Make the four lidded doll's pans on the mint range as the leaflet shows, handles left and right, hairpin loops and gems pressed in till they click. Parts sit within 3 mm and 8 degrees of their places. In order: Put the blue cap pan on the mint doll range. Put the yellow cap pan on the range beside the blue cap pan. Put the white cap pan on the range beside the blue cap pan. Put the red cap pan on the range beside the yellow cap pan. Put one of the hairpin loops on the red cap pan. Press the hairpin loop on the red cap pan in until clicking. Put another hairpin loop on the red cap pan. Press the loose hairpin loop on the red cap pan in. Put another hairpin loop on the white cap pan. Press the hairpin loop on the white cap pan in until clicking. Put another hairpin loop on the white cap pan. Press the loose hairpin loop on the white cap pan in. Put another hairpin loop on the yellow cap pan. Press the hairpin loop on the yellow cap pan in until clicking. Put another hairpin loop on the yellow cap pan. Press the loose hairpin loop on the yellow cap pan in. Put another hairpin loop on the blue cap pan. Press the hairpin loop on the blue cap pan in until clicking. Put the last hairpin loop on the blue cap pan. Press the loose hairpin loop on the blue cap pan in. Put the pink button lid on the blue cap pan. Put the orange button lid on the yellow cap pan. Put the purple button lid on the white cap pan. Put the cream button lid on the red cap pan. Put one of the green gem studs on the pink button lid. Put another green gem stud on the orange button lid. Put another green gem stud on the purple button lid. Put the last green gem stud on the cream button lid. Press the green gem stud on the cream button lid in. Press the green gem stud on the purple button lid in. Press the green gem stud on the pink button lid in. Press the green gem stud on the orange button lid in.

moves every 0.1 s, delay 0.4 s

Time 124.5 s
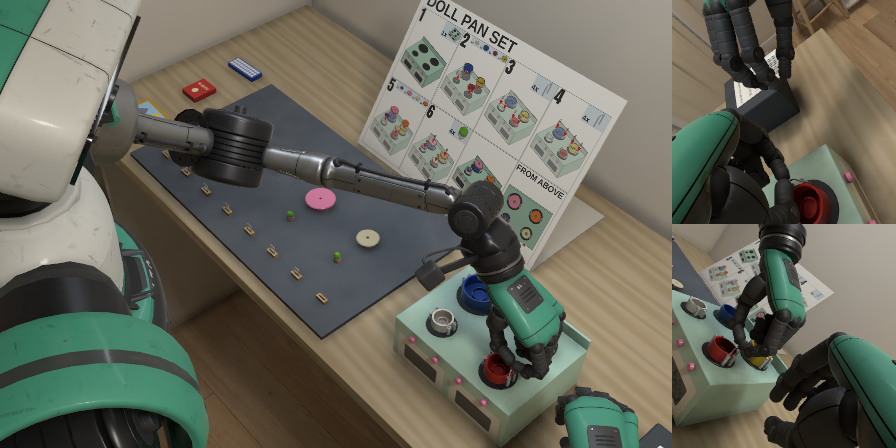C545 R568720383504587550507450586012t515533624i521560625m504561625r488561622l472563609e489702314 L557727413500600500432500574000t517459606i519448608m506457574r490460566l479461559e466683466

Lt500499499i500501499m500500497r500499498
L500499500
hold
hold
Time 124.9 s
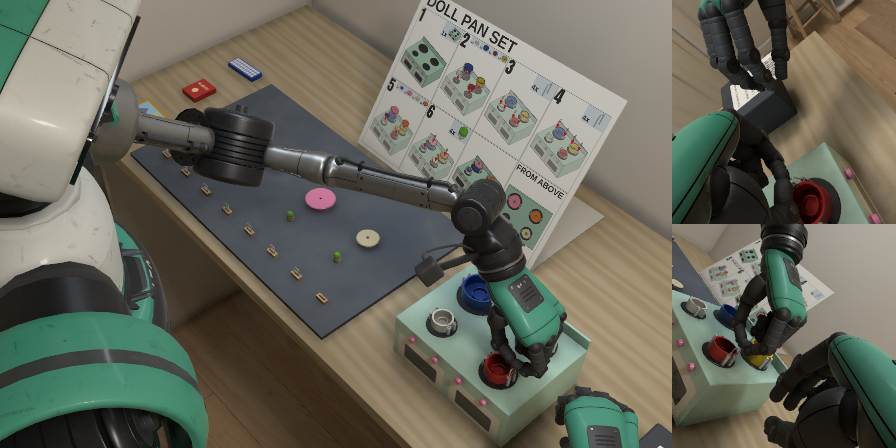C545 R568720383504587550507450586012t515533624i521560625m504561625r488561622l472563609e489702314 L557727413500600500435500576000t517459606i519448607m507457570r490460562l479461556e466682466

Lm500500501
L500501500
L500503501
L500505500
L500505499
L500505499
L500507501
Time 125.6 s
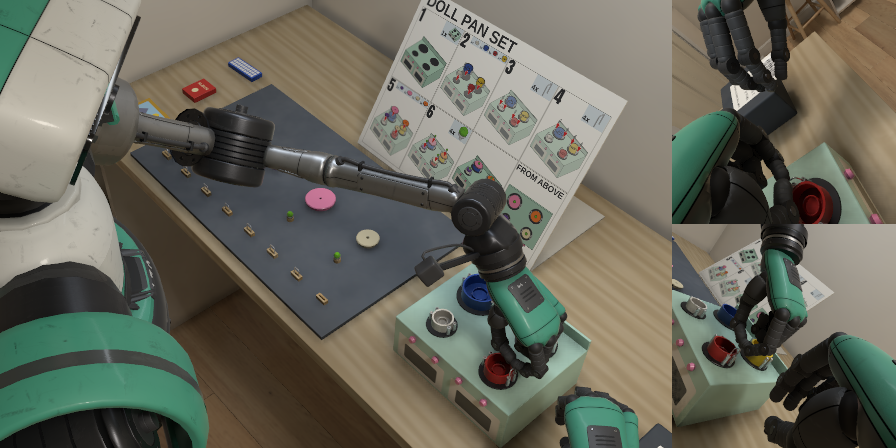C545 R568720383504587550507450586012t515533624i521560625m504561625r488561622l472563609e489702314 L557727413500600499435501576000t517460606i519448607m507457568r491459560l479460554e466682465

L499509501
L499511501
L499512502
L499510502501500501500
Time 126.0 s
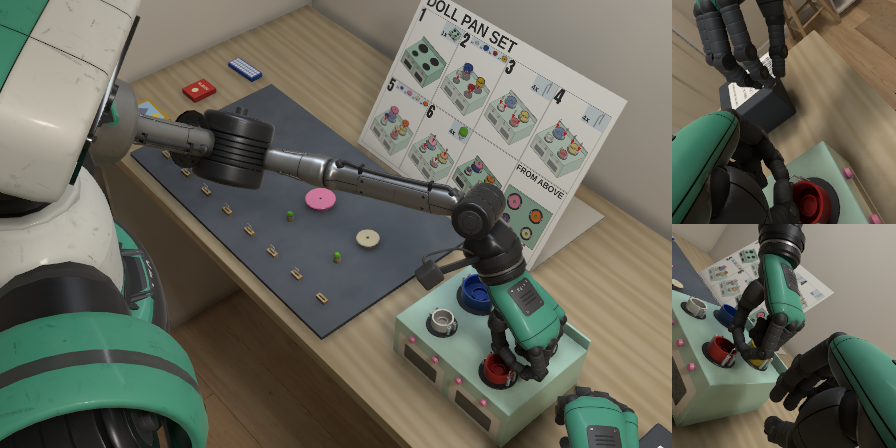C545 R568720383504587550507450586012t515533624i521560625m504561625r488561622l472563609e489702314 L557729413501600499435501576000t517460606i519448606m507457568r491459560l479460554e466683465

hold
hold
L498507502i500500502
L498502502
